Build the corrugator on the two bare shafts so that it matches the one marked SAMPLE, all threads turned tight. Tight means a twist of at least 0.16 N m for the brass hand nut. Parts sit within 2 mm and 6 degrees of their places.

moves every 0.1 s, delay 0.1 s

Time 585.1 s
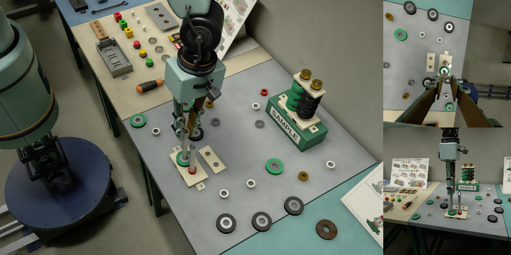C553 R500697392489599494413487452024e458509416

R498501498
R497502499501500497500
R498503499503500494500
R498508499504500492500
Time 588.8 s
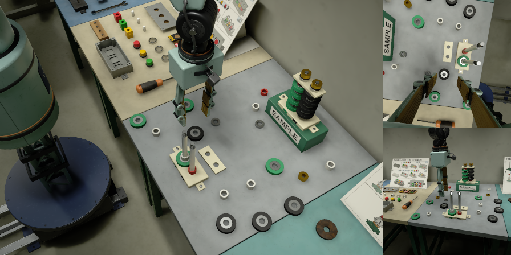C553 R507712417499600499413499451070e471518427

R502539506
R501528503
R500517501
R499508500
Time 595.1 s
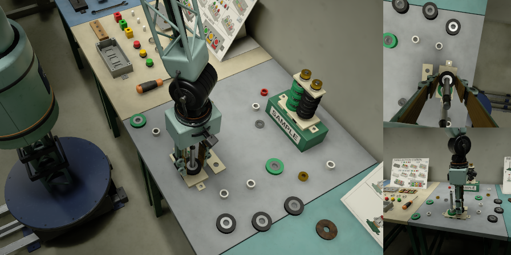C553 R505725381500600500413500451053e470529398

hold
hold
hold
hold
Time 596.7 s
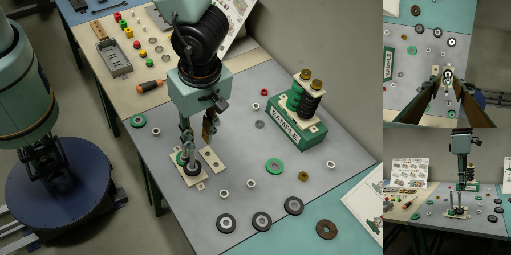C553 R512690376500600500413500451040e452508405

R535539473
R530546476
R524551481
R519553485
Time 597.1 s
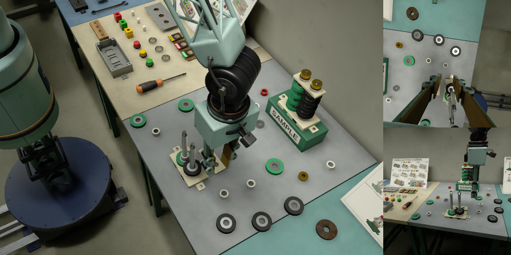C553 R525707366498600501413499451040e466526396

R513551490
R508545494
R504533497
R502521499
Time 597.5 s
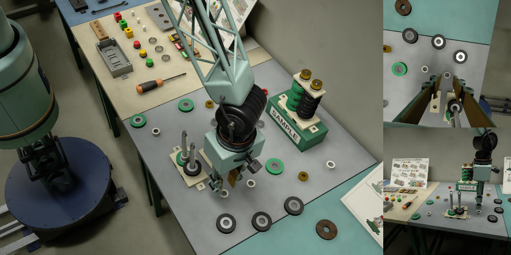C553 R528725363498600501413499451040e475540391

R500509499
R500503500
hold
hold
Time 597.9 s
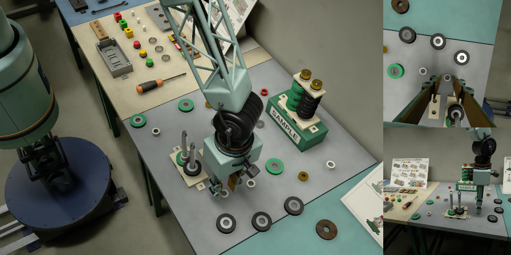C553 R529728363500600500413500451040e475541390

R500507499
R500513497
R500517498
R500514499
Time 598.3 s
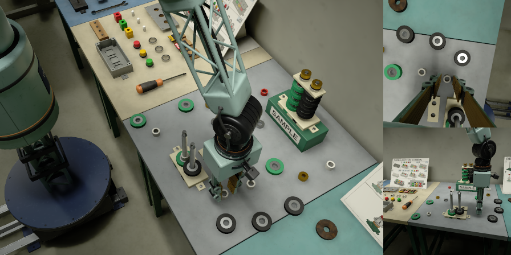C553 R529732363500600500413500451040e477545389

R501507500
hold
R500500500
R500500500500500500476
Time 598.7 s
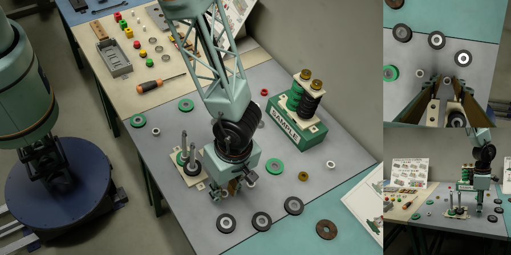C553 R529734363500600500413500451040e478546389

hold
hold
hold
hold
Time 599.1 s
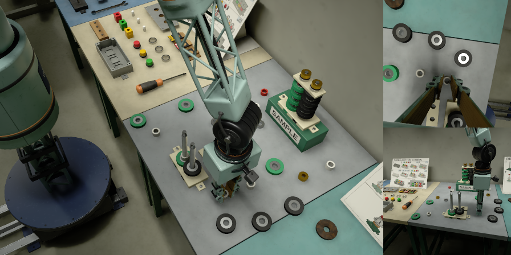C553 R529734363500600500413500451023e478546389

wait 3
R500492500
R499481500
R497464502499500501500
R495453505498500502500
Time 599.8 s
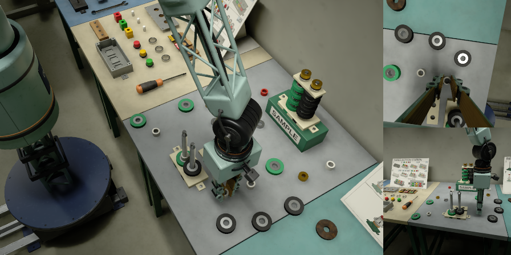C553 R529729363500600500413500451023e475540390

R490447509498500504500
R487447512498500505500
R482450515499500506500
R478453519499500506500
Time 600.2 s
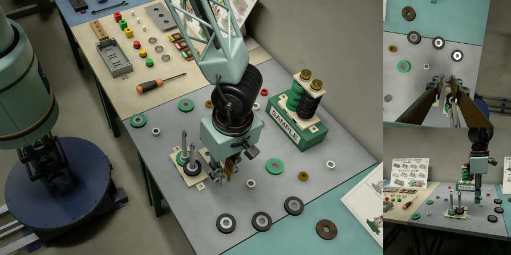C553 R525708367498600497413496451023e466523399

R473457523499500506500
R470462526499500506500
R470474526499500506500
R472487524499500505500
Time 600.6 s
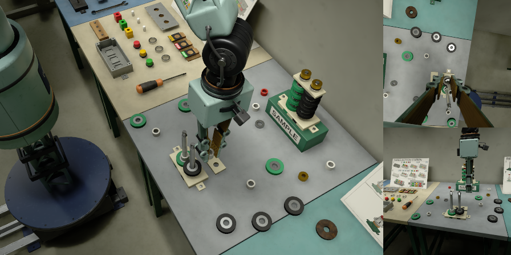C553 R514691376493600494413491451023e456509409

R480500517500500504500
R489505509
R495506503
hold
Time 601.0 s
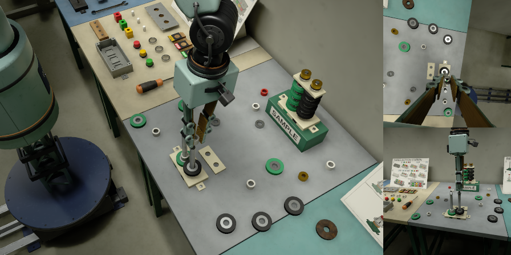C553 R507690382489599493414487451023e455508412

R500500501
hold
hold
hold
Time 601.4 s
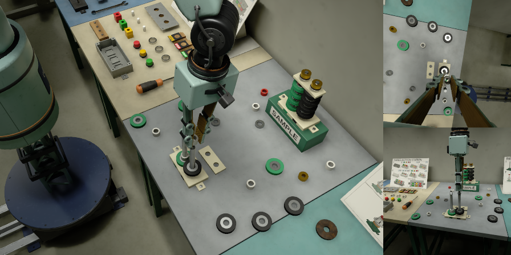C553 R506690382489599494414487451023e455508412

R500508499
R500515499
R501517499
R500511500
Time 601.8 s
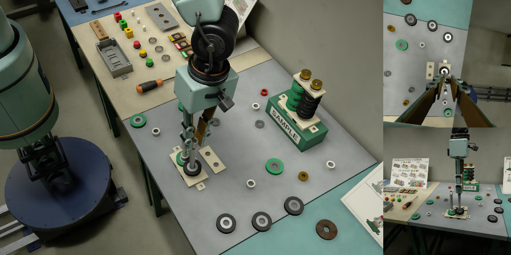C553 R506695382488599494414487451023e458511411

R500506500
R500504500
R499502499
R498502498
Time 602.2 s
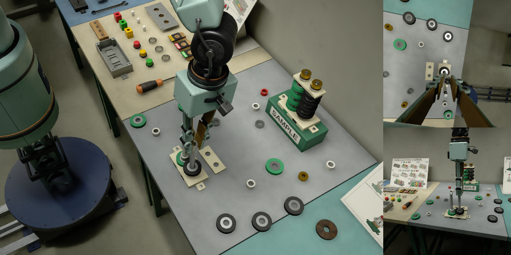C553 R506697382489599494414487451023e459512410

R497502499502500497500
R497504499503500494500
R498510499504500492500
R499518499505500493500
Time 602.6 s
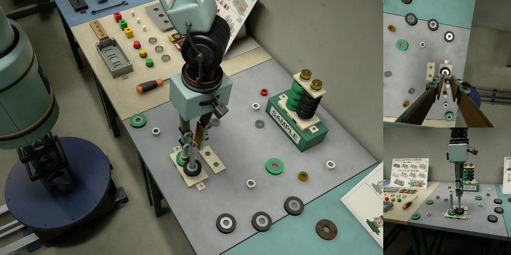C553 R506699381496600497413495451023e457511407

R499531499504500496500
R499541499
R500546500
R500543500
